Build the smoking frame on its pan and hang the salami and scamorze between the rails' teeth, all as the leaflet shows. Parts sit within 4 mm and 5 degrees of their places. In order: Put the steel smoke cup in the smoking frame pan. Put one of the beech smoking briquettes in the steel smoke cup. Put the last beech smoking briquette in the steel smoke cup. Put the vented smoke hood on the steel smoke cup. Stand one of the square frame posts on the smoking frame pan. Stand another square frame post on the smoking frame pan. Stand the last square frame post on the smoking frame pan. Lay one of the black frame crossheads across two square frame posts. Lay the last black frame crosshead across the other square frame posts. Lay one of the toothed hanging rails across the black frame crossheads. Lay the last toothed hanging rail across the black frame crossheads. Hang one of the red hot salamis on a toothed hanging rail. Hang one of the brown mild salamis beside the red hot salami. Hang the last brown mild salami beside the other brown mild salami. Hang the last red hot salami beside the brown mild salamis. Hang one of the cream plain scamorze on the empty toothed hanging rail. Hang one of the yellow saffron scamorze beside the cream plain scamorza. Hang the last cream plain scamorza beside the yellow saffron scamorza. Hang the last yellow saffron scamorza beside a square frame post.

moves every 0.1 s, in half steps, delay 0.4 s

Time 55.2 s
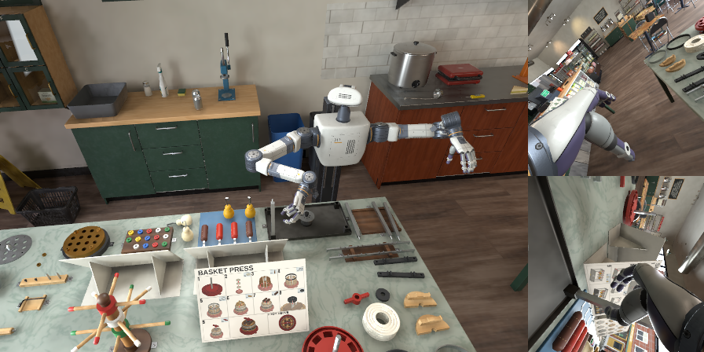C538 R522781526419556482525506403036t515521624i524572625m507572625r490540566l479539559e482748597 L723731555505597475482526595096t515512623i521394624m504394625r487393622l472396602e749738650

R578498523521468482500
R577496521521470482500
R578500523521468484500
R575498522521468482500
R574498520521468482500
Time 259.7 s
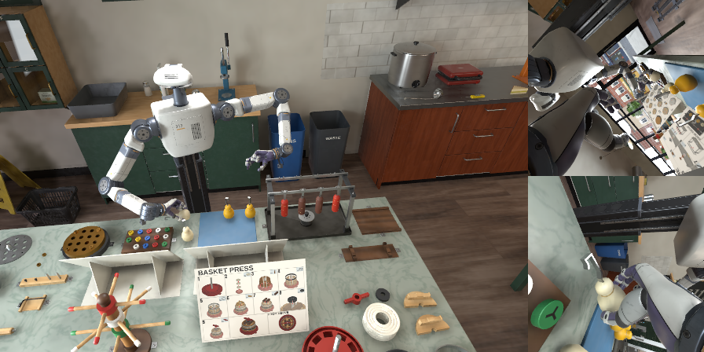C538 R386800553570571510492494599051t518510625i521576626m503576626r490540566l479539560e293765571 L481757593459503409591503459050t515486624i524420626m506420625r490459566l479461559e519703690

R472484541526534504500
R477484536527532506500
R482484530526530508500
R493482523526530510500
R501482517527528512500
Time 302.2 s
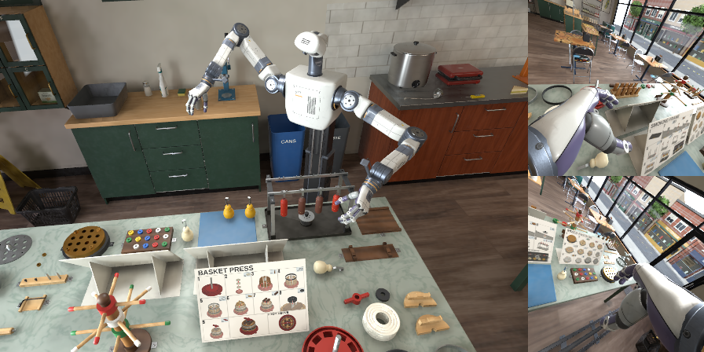C538 R413685620483597480439474425078t515500625i524593626m507593626r490540566l479539560e463622723 L570721473419558500500500600077t515499624i524407625m506407625r490460567l478461559e664697560

R500552500e497546499 L500552500e500548500
R500556500e497548499 L500556500e500548500
R500554500e497548499 L500554500e500548500
R500548500e500546500 L500548500e500546500
R500546500e500546500 L500546500e500546500
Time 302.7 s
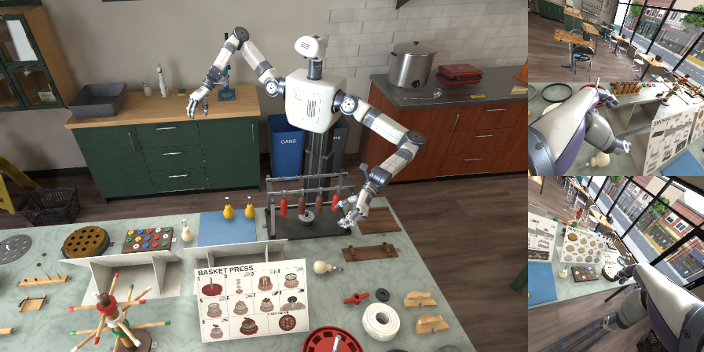C538 R413692620483596480439474425078t515500625i524593626m507593626r490540566l479539560e462628723 L570727473419558500500500600077t515499624i524407625m506407625r490460567l478461559e664703560

R500546500e500546500 L500546500e500546500
R500544500e500546500 L500544500e500546500
R500546500e500546500 L500544500e500546500
R500544500e500544500 L500544500e500546500
R500544500e500544500 L500544500e500544500
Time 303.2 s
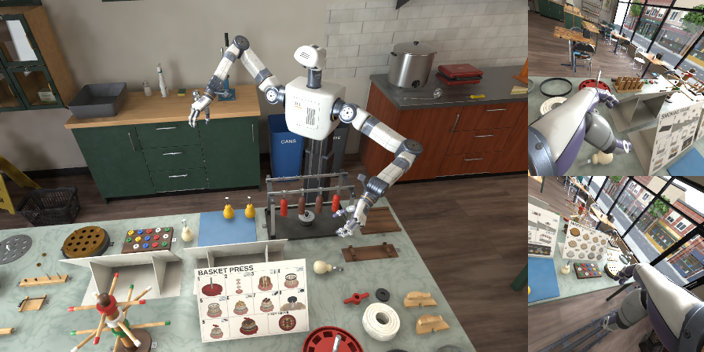C538 R413704620483597480439474425078t515500625i524593626m507593626r490540566l479539560e462639723 L570740473419558500500500600077t515499624i524407625m506407625r490460567l478461559e664715560

R500540500e500544500 L500542500e500542500
R500544500e500544500 L500544500e500544500
R500544500e500544500 L500544500e500544500
R500546500e500544500 L500546500e500544500
R500542500e502544499 L500542500e500544500
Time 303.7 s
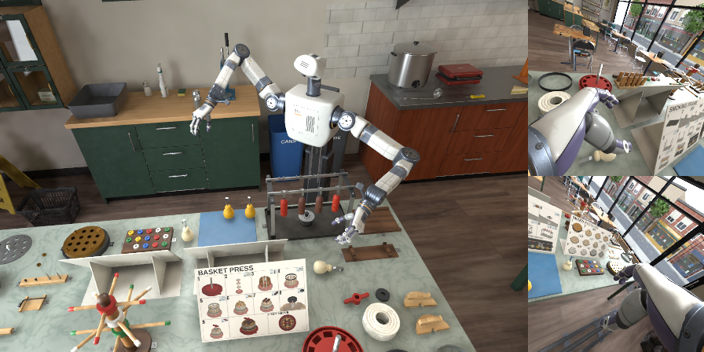C538 R413715620483597480439474425078t515500625i524593626m507593626r490540566l479539560e462650723 L570751473419558500500500600077t515499624i524407625m506407625r490460567l478461559e664726560

R500544500e500544500 L500544500e500546500
R500544500e500544500 L500544500e500544500
R500544500e500544500 L500544500e500544500
R500544500e500544500 L500542500e500544500
R500542500e500544500 L500544500e500544500
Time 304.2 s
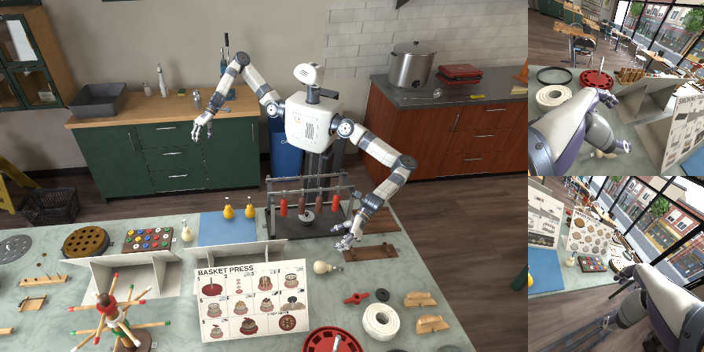C538 R413726620483597480439474425078t515500625i524593626m507593626r490540566l479539560e462661723 L570762473419558500500500600077t515499624i524407625m506407625r490460567l478461559e664737560

R500542500e500544500 L500544500e500544500
R500540500e502542499 L500540500e500542500
R500534500e504540500 L500532500e502540499
R500522500e504532500 L500522500e502530499
R500510500 L500512500
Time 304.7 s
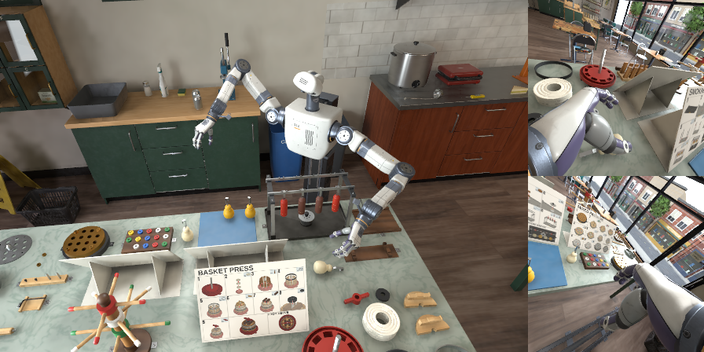C538 R413737620483596480439474425078t515500625i524593626m507593626r490540566l479539560e462672723 L570772473419558500500500600077t515499624i524407625m506407625r490460567l478461559e664748560

L500504500
hold
hold
hold
hold
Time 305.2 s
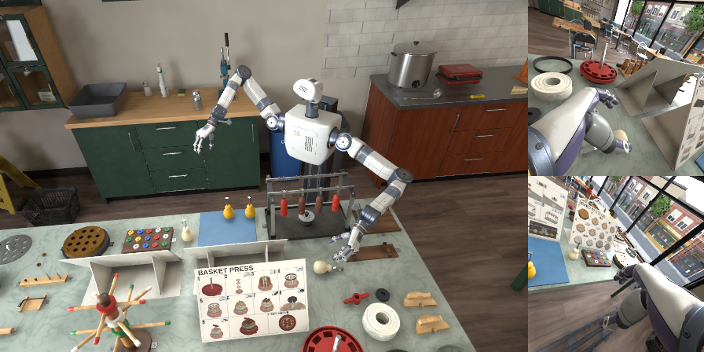C538 R413744620483596480439474425078t515500625i524593626m507593626r490540566l479539560e463680723 L570779473419558500500500600077t515499624i524407625m506407625r490460567l478461559e664756560

L504530500
L509560500
L513590501
L513596499
L502584499
L487562501
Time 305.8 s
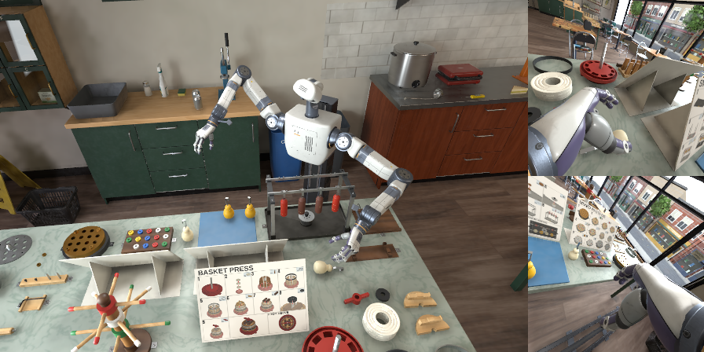C538 R413744620483596480439474425078t515500625i524593626m507593626r490540566l479539560e463680723 L570781473419558500500500600077t515499624i524407625m506407625r490460567l478461559e664756560

L485532500
hold
L499500498
hold
hold
